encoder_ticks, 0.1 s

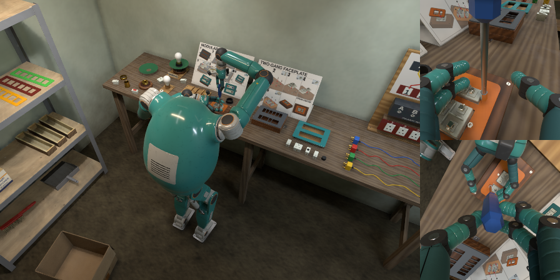R joints 121 36 -76 92 106 -91 40, 440 34 1041, 2 1 -100, 74 67 2, 12, tips 0 -14 146, 12 18 146, -12 12 146. L joints 27 38 -21 124 67 -45 64, 440 28 892, 40 -85 -34, -91 -42 -1, 50, tips 0 35 145, 12 -33 147, -12 -33 146. Torso joints 445. Base. Camera -872 -680 2171, 58 35 -73, 51 -86 0
3424,2460,1186,3092,3258,1012,2504,12,0,-14,146,12,18,146,-12,12,146,2355,2484,1804,3456,2805,1537,2781,50,0,35,145,12,-33,147,-12,-33,146,445,0,0,2048

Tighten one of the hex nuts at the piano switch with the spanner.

3440,2465,1162,3099,3272,1033,2823,1,0,-2,141,12,6,142,-12,6,144,2356,2483,1804,3454,2806,1536,2781,50,0,35,145,12,-33,147,-12,-33,146,445,0,0,2048
